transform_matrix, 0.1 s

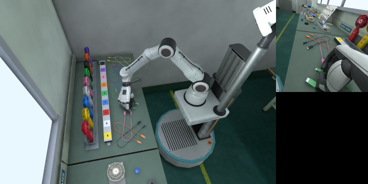R 541 -102 -2, -24 24 -94, 59 81 5, 0, tips 25 52 154, 26 82 156, 9 62 99, -14 58 88, -30 56 80. Base. Camera 675 661 1137, -15 -62 -77, -97 24 -1
matrix: -0.772 0.587 -0.245 0.541 0.539 0.808 0.237 -0.102 0.337 0.051 -0.940 -0.002; gripper: 0.000; thumb: 0.025 0.052 0.154; index: 0.026 0.082 0.156; middle: 0.009 0.062 0.099; ring: -0.014 0.058 0.088; little: -0.030 0.056 0.080
base: 0.000 0.000 0.000

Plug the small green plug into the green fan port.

matrix: -0.772 0.587 -0.244 0.541 0.539 0.808 0.238 -0.102 0.337 0.052 -0.940 -0.002; index: 0.026 0.080 0.156; little: -0.030 0.057 0.079
